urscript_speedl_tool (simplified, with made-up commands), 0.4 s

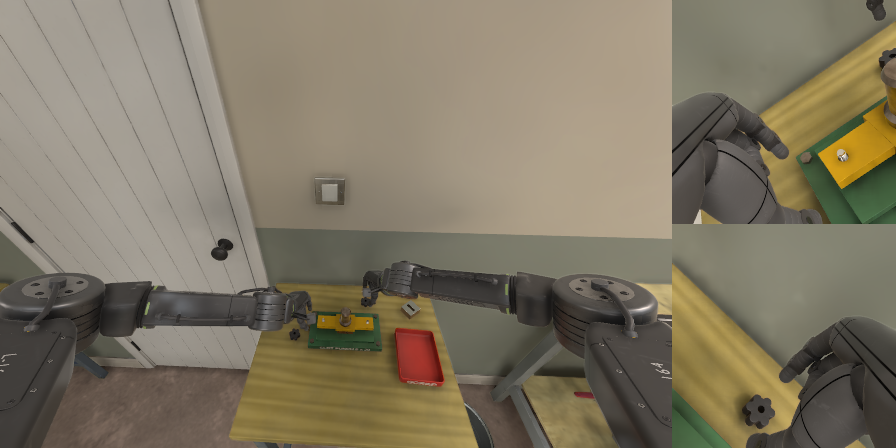R 95 586 443, -17 99 -2, -18 -1 98, 29, tips 13 11 104, 13 68 105, 6 37 62, -8 34 54, -18 32 50. L -77 585 371, 21 98 -1, -9 1 -100, 29, tips 13 -11 104, 13 -68 106, 5 -37 62, -9 -34 54, -19 -33 49. Base. Camera 672, 0 59 81, 100 0 0

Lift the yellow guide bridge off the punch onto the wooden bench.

right: speedl(in_tool([0.017, -0.122, 0.017, -0.07, 0.24, 0.37]), a=5)
right: rq_move(162)
right: set_thumb([0.000, 0.000, 0.000])
right: set_index([0.000, 0.000, 0.000])
right: set_middle([0.000, 0.000, 0.000])
right: set_ring([0.000, 0.000, 0.000])
right: set_little([0.000, 0.000, 0.000])
left: speedl(in_tool([0.043, -0.013, 0.033, 0.00, 0.12, -0.06]), a=5)
left: rq_move(163)
left: set_thumb([0.000, 0.000, 0.000])
left: set_index([0.000, 0.000, 0.000])
left: set_middle([0.000, 0.000, 0.000])
left: set_ring([0.000, 0.000, 0.002])
left: set_little([0.000, 0.000, 0.003])
set_base([0.000, 0.000, 0.000])
